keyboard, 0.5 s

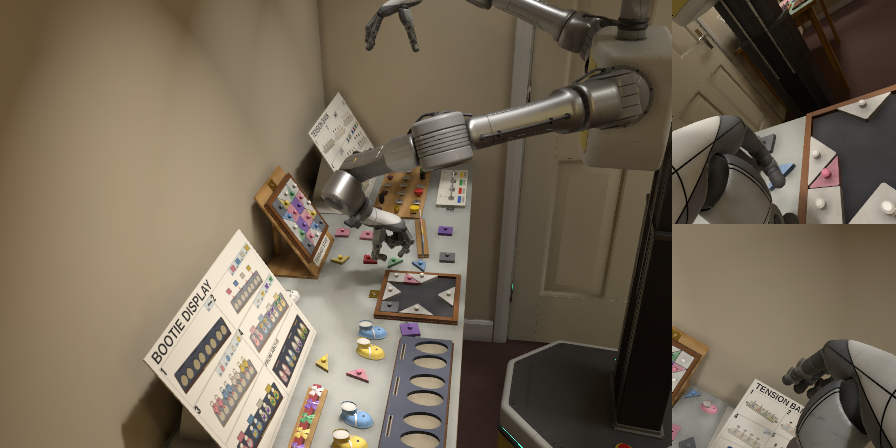R 126 362 1646, -5 100 2, -94 -5 33, 104, tips 9 -10 133, 25 112 135, 7 113 135, -11 113 131. L 91 819 1331, 5 100 0, -96 5 -27, 15, tips 16 -29 122, 17 -73 124, 6 -47 80, -11 -43 71. Camera 880, -3 47 88, 100 6 0

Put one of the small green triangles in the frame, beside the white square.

L> d6 f33 w58 q21 x1
